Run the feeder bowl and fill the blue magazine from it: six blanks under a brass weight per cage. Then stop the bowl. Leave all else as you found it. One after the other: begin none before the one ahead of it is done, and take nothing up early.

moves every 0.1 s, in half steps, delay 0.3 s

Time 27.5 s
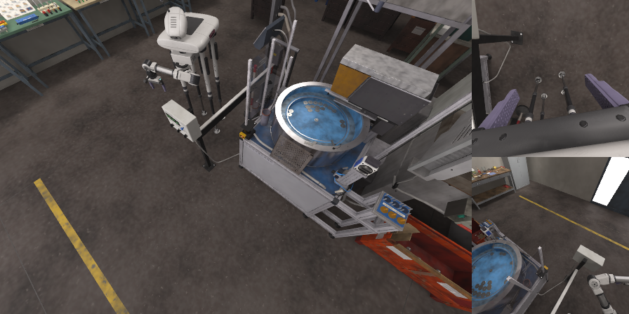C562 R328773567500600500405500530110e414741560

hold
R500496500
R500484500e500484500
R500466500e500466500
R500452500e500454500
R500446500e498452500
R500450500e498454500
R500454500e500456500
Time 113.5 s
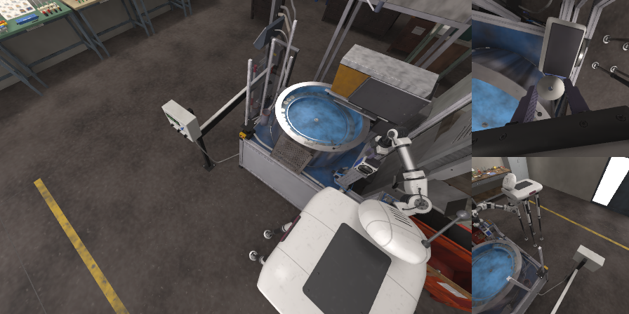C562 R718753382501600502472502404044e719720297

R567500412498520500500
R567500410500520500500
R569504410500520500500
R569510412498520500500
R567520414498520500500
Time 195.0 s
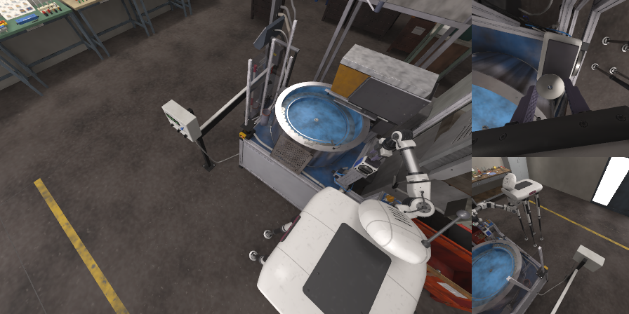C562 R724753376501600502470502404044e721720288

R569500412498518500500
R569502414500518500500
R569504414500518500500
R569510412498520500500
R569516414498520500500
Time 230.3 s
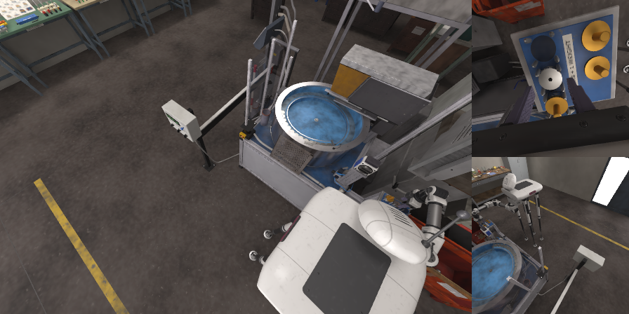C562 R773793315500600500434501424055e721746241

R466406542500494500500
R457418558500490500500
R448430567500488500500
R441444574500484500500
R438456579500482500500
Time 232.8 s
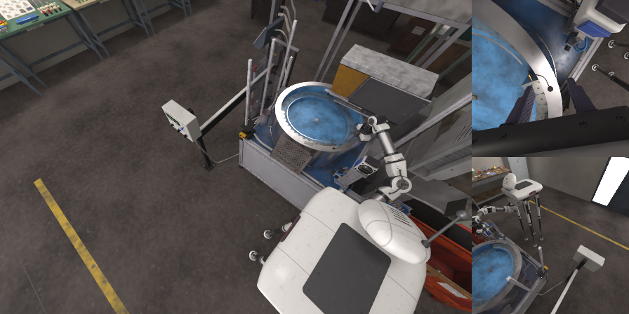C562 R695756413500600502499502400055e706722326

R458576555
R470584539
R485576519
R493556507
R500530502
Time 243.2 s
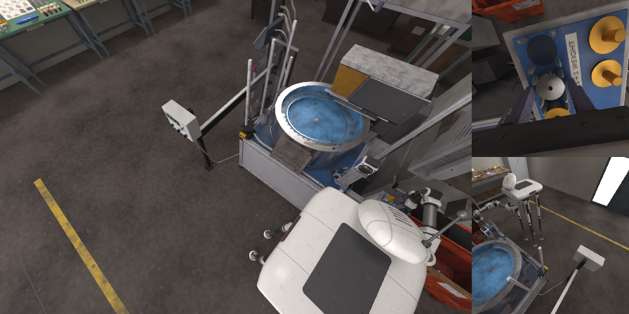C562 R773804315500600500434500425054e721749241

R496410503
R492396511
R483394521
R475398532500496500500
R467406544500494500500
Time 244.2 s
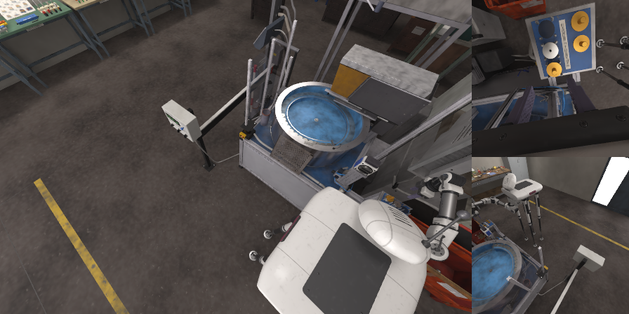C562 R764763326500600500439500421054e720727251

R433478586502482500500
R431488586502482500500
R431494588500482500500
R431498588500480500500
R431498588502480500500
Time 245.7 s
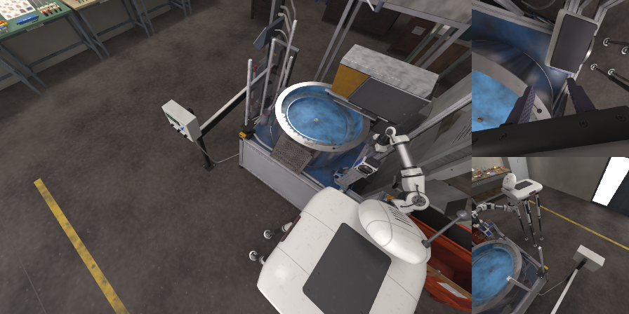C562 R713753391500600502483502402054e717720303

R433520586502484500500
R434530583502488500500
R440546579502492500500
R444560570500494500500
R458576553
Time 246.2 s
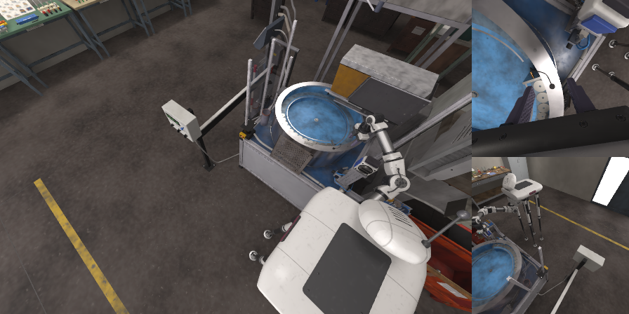C562 R694757416500600502500502400054e704723330

R472584539
R487576520
R493556507502500500500
R498530500
hold
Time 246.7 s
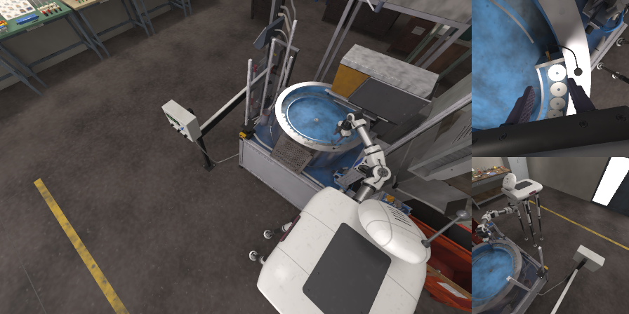C562 R682774430500600502503502400054e697732341

hold
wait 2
R498508500
R496518501
R494532501
R494542501
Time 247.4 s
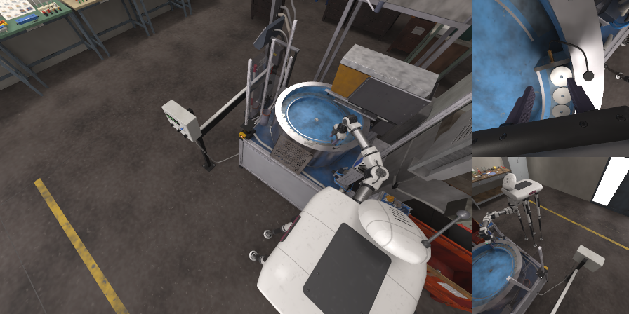C562 R682780431500600502503502400054e698734341

R494544501
R498536502
R500524500
R500514502
R500506514
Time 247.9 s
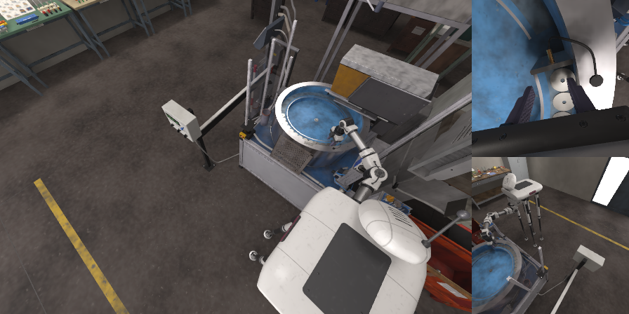C562 R680788431500600502503502400054e699738341

R502504526
R503504530
R502502524
R502496514
R500490502
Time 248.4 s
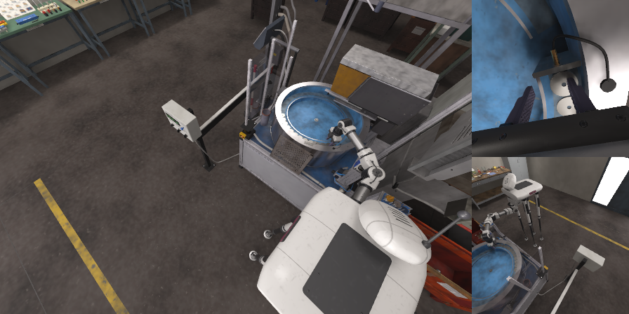C562 R681791433500600502503502400055e697740343

R501490480
R502496463
R503504469
R500510490
R498512500
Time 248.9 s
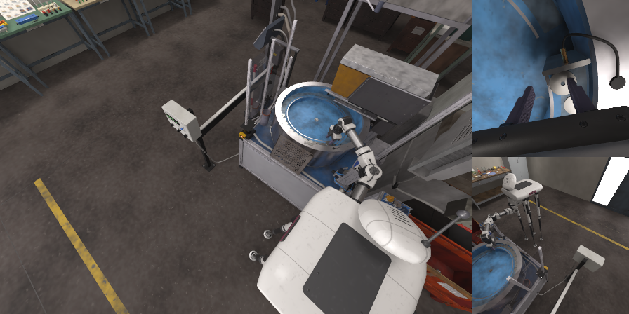C562 R681790434500600502503502400054e698739342

R498510502
R500506500
hold
R500502500500500500460
R500502500500500500460
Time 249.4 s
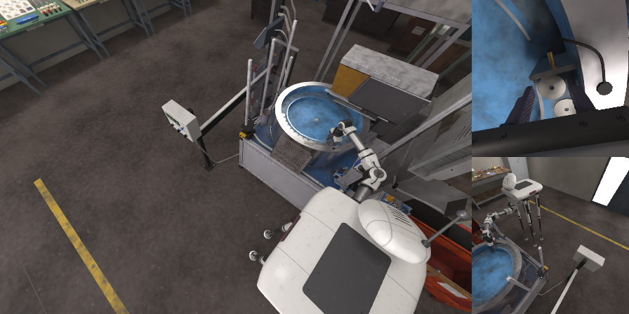C562 R681792431500600502503502400054e700740341

R500502500500500500460
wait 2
R500502500500500500460
R500502500500500500490
R500502500500500500490
R500502500500500500490
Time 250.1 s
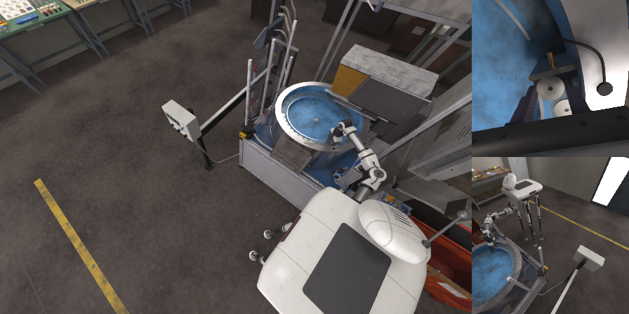C562 R681792431500600503503503400045e700740341

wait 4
R500482500
R500458500
R502426498
R505406493
R514396484
R525400470
R541412451500504500500
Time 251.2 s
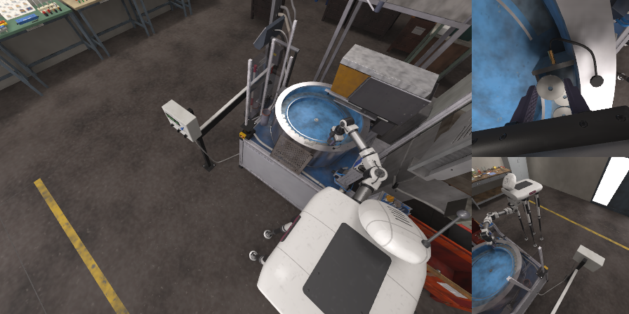C562 R681784431500600503503503400044e699736341

R550428435498506500500
R559446424498510500500
R564460419498514500500
R568474416498516500500
R569484414498518500500
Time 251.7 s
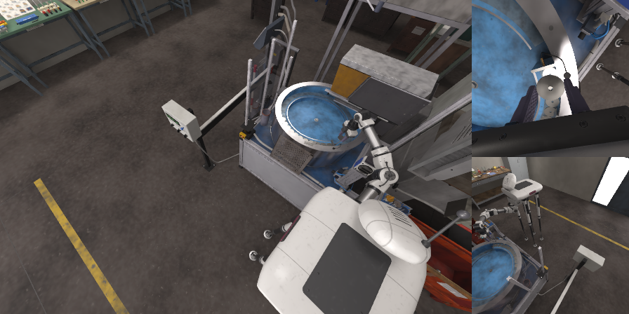C562 R690759419500600503500503400044e704723329

R569492412498518500500
R569496412498518500500
R569498412498518500500
R569500412498520502500
R569500412498520500500
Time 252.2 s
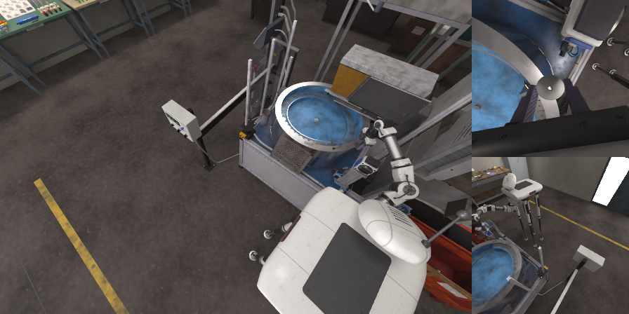C562 R708753397501600502485502401044e716720307

R571500412498518500500
R569500412500518500500
R569502412500520500500
R569500412498520500500
R571500412498518500500
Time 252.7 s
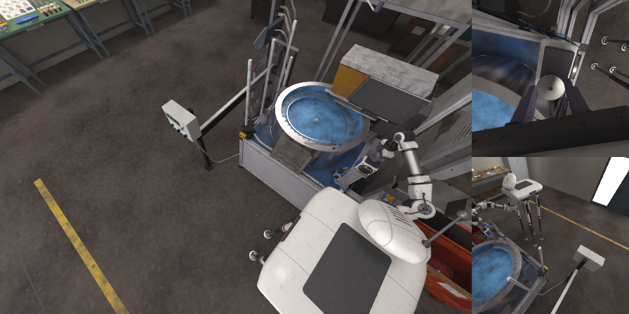C562 R726753374500600501469501405044e722721284

R571502414498518500500
R569504414498518500500
R569510412498518500500
R567516412500518500500
R567526414500520500500
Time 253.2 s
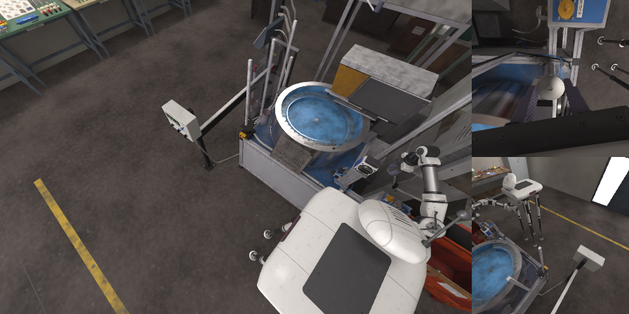C562 R742754353500600501454501411044e722722269

R566534418498518500500
R563548423498516500500
R557560428500512498500
R549574437500508498500
R538586449500506500500
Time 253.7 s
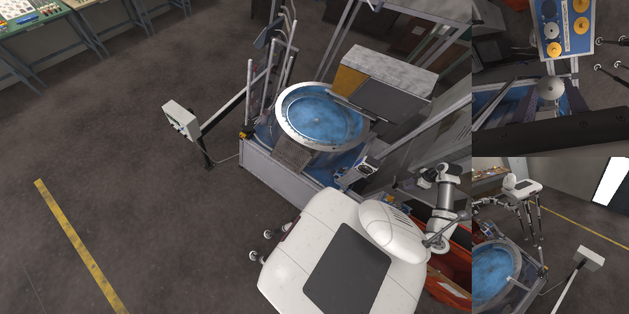C562 R760759331500600500440500420044e721726254

R527596465
R519596479
R509578491
R503556495
R500530498
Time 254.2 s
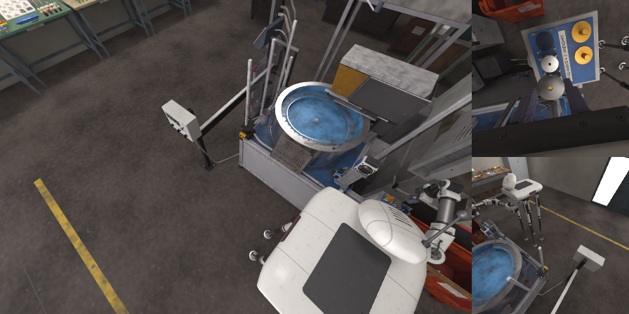C562 R772782316500600500434500425044e721740242

hold
hold
hold
hold
R502506500
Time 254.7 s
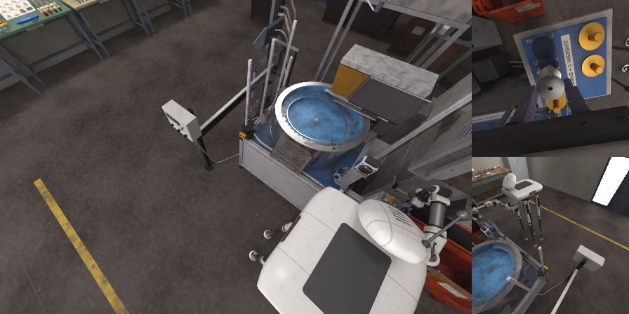C562 R773792315500600500434500425044e721744241

R502512500
R502524502
R502532502
R500538500
R500536500
R500528500
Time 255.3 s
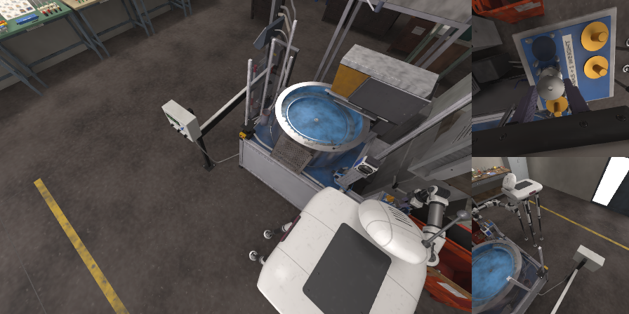C562 R773796315500600500434500425044e721746241

R500520500500500500510
R500510500
hold
hold
hold
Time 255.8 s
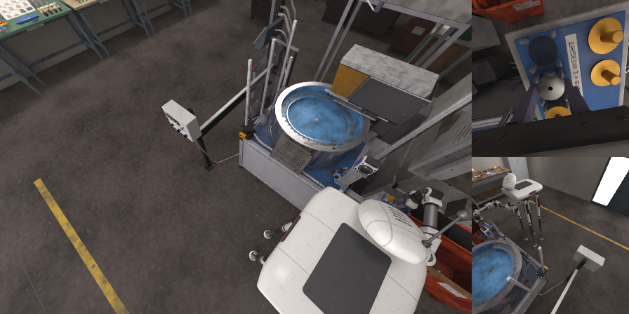C562 R773803315500600500434500425044e721749241

hold
R500488500
R500474498
R495460495
R488456486500500500478
R468466465
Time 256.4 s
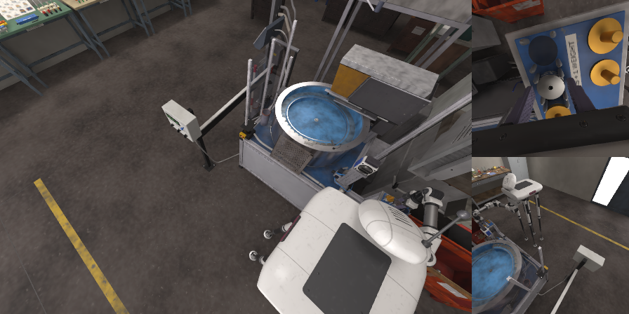C562 R773801315500600500434500425054e721749241

R450480443
R445490436
R448496442
R460500456
R473502470
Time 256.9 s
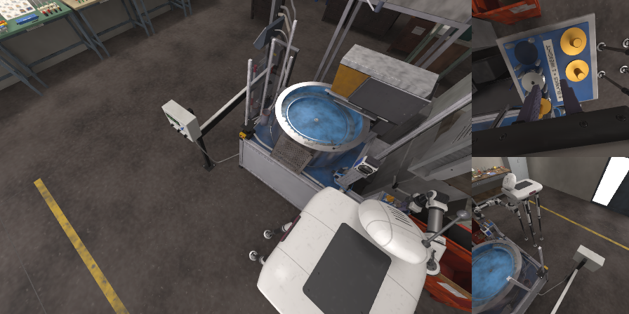C562 R766793306500600500434501425032e717744233

R488502486
R495500495
R500500500
hold
hold
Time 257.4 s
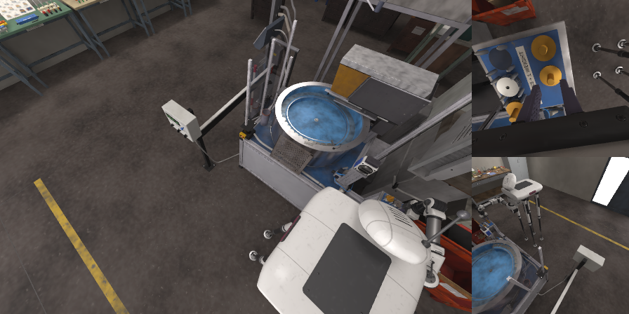C562 R758793298500600500434500425032e709744222

R500506500
R500512500
R500524500
R500532500
R500536500
R500534500
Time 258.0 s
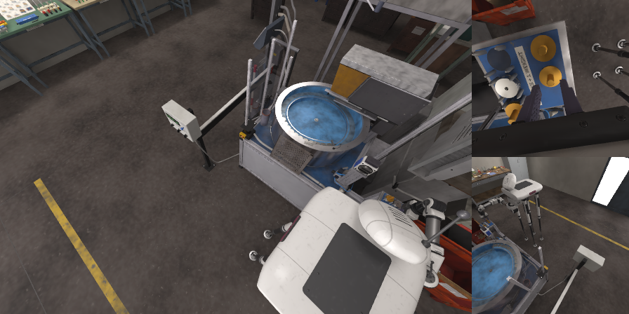C562 R758795298500600500434500425032e709745222

R500528500
R500518500
R500508500
hold
hold
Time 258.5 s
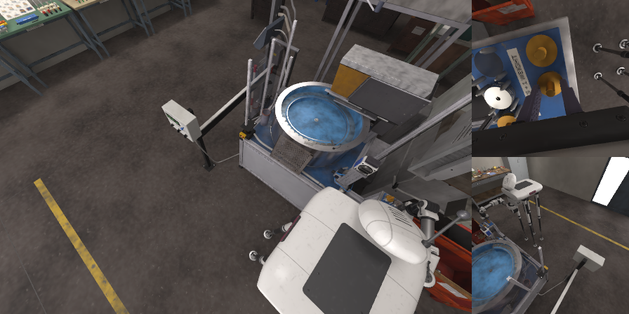C562 R758803298500600500434500425032e710749221

R500500500500500500468
hold
hold
hold
hold
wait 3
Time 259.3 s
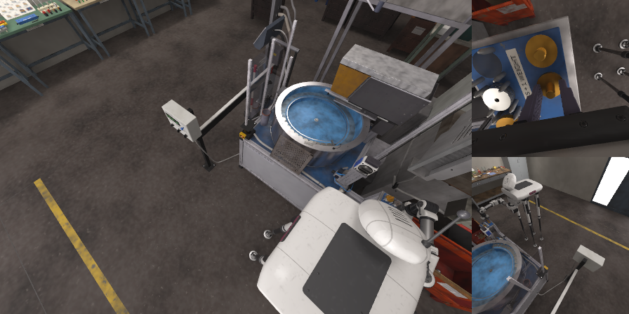C562 R758803298500600500434500425015e709749221

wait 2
R500486500
R500468502
R505446505
R512434512
R527444532
R542464550
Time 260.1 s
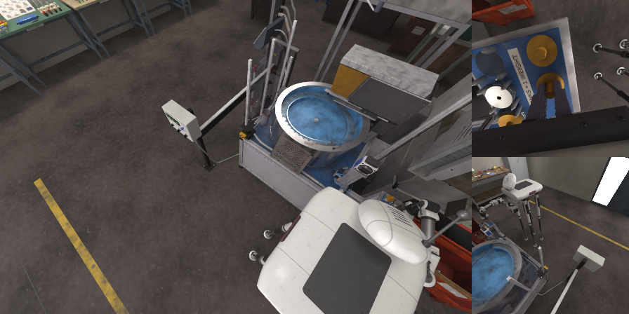C562 R758799298500600500434500425013e710746222

R553484562
R552494560
R542498548
R530498534
R515498518
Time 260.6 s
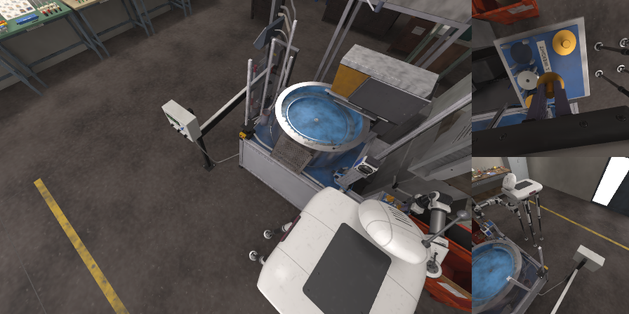C562 R768789309499600500434500425013e718742236

R505500505
hold
hold
R500504500
R500510500
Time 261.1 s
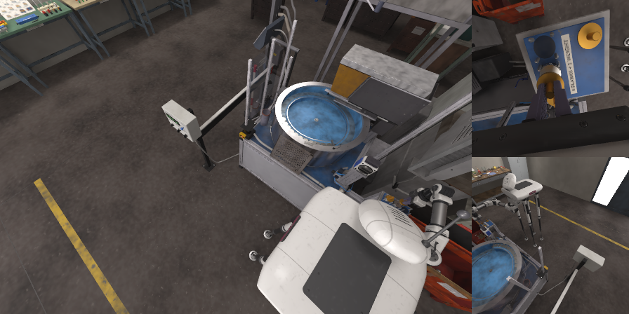C562 R773789315500600500434500425013e721741242

R500522500
R500530500
R498534500
R498532500
R500524500
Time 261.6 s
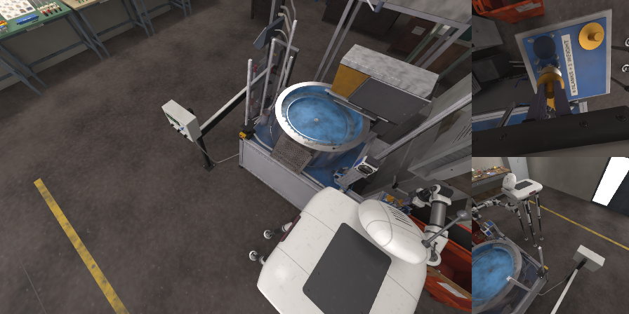C562 R773792315500600500434500425013e721743241

R500516500500500500517
R500508500
hold
R500500500
hold
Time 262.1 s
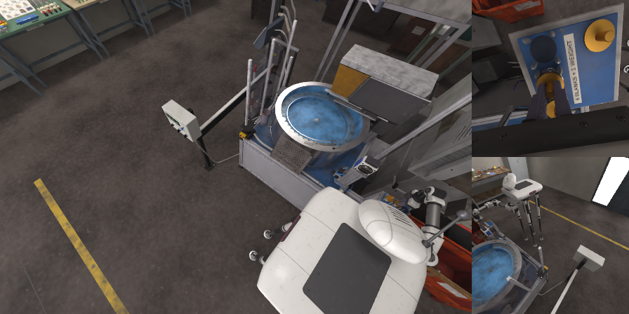C562 R773799315500600500434500425013e721746241

hold
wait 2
R500478500500500500524
R500454500
R498424502
R495404507
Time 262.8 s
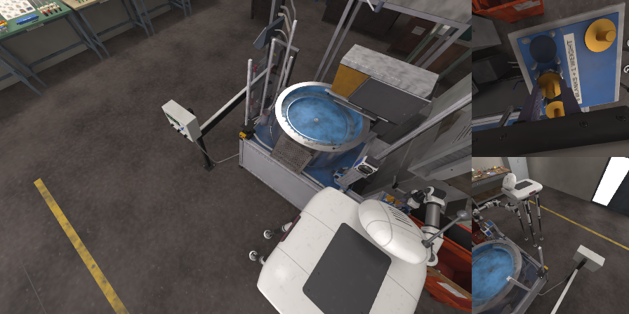C562 R773799315500600500434500425030e721746241

R486392516
R478394528500498500500
R467402544500494500500
R455414558500492500500
R444430570500488500500
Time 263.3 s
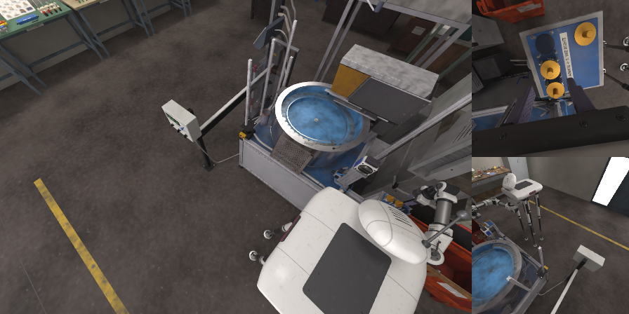C562 R771776317500600500434500424054e720733245

R438444579500484500500
R434460583500482500500
R431472588500482500500
R429480590500480500500
R427488591502480500500
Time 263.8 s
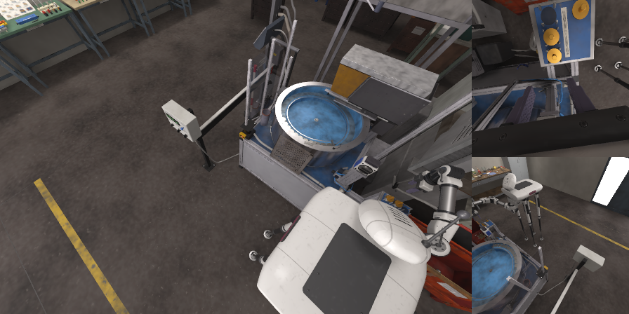C562 R758757334500600500443501418054e721724257

R427494591502480500500
R429498590502480500500
R430500592500480500500
R430500592500480500500
R427500591502480500500
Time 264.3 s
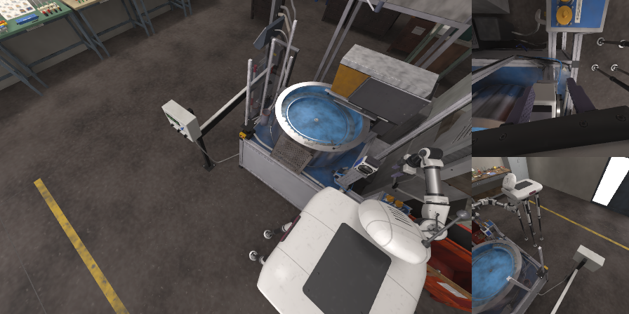C562 R741753355501600501456501410054e722721270

R427500591502480500500
R429500590502480500500
R428500593500480500500
R427500591502482500500
R427500591502480500500
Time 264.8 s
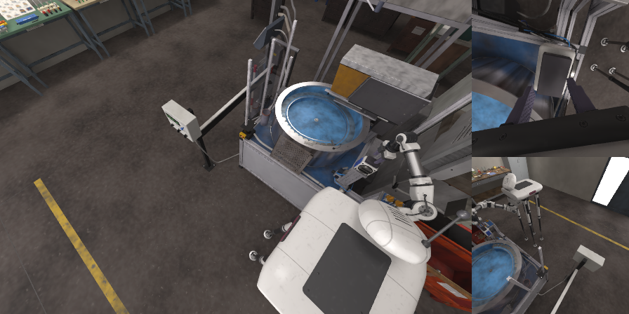C562 R722753379501600501473501404054e720720291

R429504590502480500500
R430510592502480500500
R429520590502484500500
R431528588502486500500
R434544583502490500500
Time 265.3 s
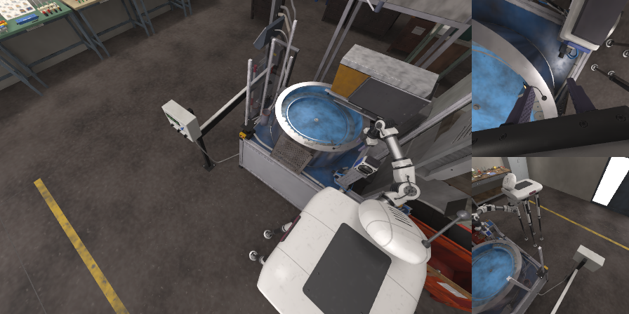C562 R702754405500600502493502400054e710721320

R441558576500492500500
R453576558
R468588542
R483580523
R493560509
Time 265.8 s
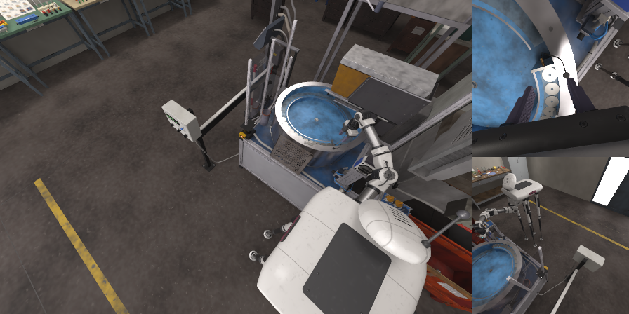C562 R686763425500600502503502400054e699726337

R498532502
hold
hold
hold
hold
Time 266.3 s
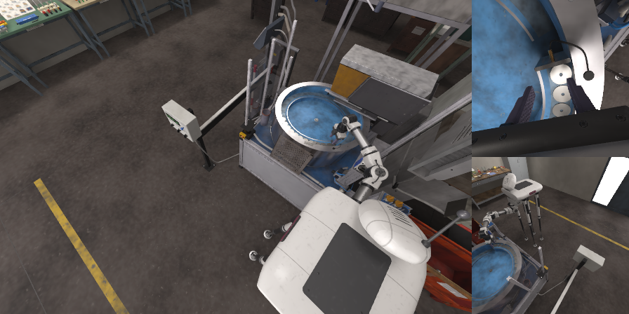C562 R682780431500600502503502400054e698734342

R500508500
R500518500
R500534500
R500542500
R500544500
R500536500
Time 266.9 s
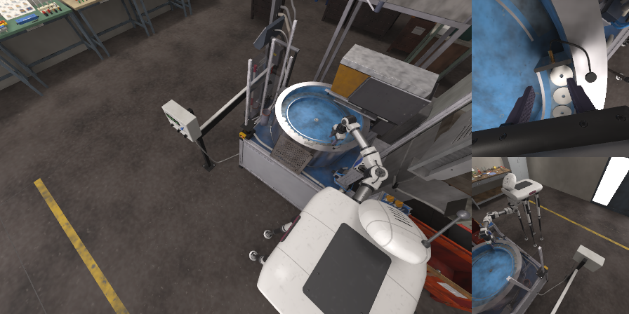C562 R682784431500600502503502400054e698736341

R500524500
R498514502
R498506512
R496504525
R497504529
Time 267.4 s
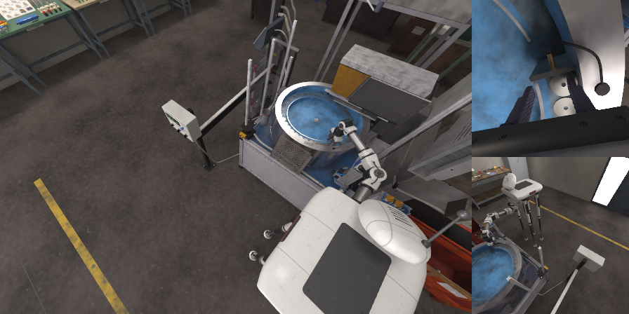C562 R682791431500600502503502400054e700739341

R498502525502500500500
R498496514
R498490502
R501490480
R502496461
